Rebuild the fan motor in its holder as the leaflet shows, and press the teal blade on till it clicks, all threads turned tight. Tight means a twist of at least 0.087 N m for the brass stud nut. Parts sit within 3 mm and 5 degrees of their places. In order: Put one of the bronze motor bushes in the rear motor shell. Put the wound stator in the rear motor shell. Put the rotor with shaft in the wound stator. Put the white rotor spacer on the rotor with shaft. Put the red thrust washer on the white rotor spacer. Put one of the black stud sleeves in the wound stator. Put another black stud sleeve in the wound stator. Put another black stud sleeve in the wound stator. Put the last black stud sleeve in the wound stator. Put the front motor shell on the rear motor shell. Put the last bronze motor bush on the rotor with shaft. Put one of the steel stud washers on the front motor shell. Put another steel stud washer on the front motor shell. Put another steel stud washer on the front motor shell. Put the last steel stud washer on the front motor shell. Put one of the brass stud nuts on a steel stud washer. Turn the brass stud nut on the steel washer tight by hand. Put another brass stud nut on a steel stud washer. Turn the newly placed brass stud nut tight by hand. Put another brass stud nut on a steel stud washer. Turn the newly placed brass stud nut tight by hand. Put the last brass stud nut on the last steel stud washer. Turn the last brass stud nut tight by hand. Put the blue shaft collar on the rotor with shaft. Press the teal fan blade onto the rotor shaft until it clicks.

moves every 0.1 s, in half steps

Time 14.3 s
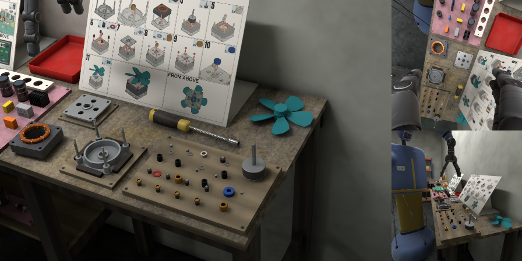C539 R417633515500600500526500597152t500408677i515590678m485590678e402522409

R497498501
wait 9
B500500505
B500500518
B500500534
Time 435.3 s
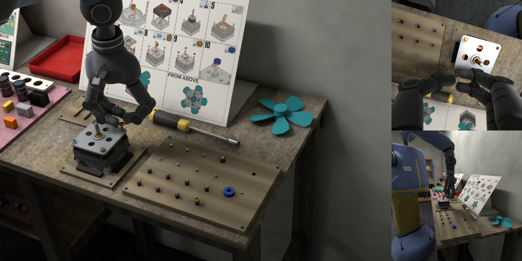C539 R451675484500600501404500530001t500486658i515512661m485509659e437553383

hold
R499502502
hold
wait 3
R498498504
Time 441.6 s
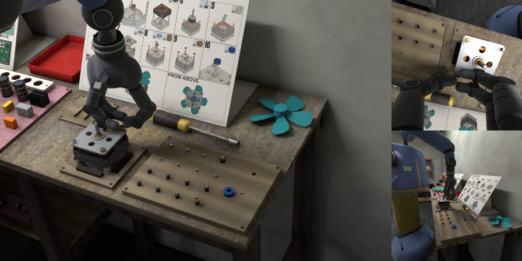C539 R451678484500600500404500530000t500489658i515514661m485508659e438555383

hold
R499498502500502500500t500506497
R499498502500508500500i500491496m500498499
R499498502500520500500
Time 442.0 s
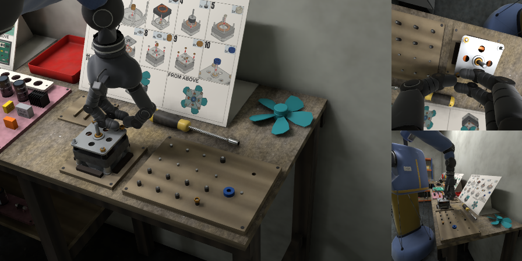C539 R451678484500600500406500534000t500489658i515514661m485505657e438555383

R500498500500550500500e504514493
R503498499500580500500
R503498499498594499500
R502498496498598499500e507526488
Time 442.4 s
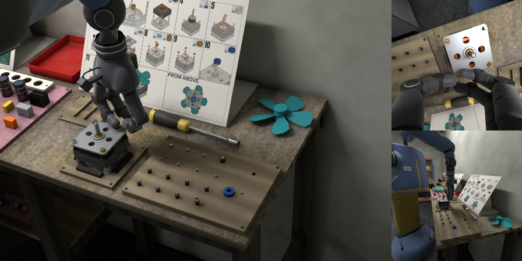C539 R452678483500600500433500575000t500489658i515514661m485505657e439559381

R502498496499598497500
R500498496499596497500e505524487
R499498497500596500500
R499500497500596500500e505524491
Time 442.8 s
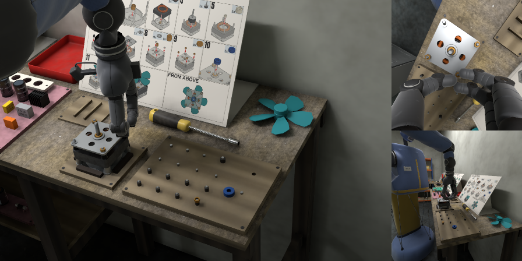C539 R452678482500600500500500600000t500489658i515514661m485505657e440564378

R499500497498596499500
R497498496498598499500
R496498498500598500500e504524489
R496500498500576500500
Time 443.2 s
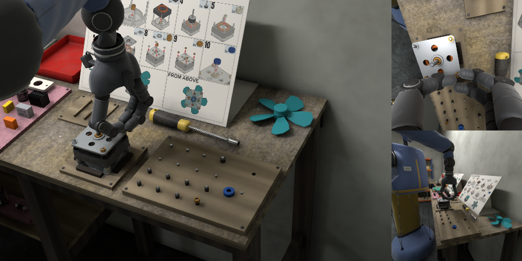C539 R452678480500600500572500570000t500488659i515513661m485505657e441568376

R498500499500536500500
hold
R499500502498500499500
hold
